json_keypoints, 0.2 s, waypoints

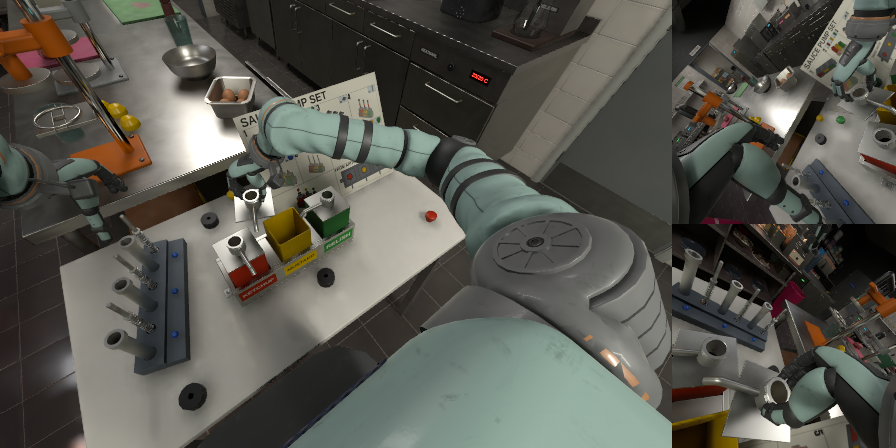R 503 -142 217, 1 -1 -100, 73 68 0, 28, tips 14 17 104, 17 59 105, 3 57 105. L 477 64 335, 0 0 -100, -94 34 0, 81, tips 13 10 103, 18 -89 104, 3 -90 105. Base. Head -36 51. Camera 78 -45 656, 47 -37 -80, -59 -81 3
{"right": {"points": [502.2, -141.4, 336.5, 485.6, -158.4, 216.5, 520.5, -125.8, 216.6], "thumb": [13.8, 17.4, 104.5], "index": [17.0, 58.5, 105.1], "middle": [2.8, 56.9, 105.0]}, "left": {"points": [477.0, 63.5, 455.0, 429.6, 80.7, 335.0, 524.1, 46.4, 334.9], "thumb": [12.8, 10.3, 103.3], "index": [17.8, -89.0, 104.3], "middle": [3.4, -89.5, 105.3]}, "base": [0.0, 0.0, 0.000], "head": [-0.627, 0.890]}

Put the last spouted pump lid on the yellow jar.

{"right": {"points": [467.0, -166.7, 334.0, 457.5, -180.3, 214.0, 476.3, -152.9, 214.0], "thumb": [14.0, 36.4, 99.5], "index": [16.7, 45.4, 101.4], "middle": [3.2, 50.9, 103.0]}, "left": {"points": [476.9, 63.0, 455.0, 429.5, 80.4, 335.1, 524.1, 46.1, 334.9]}, "base": [0.1, -0.1, 0.000]}
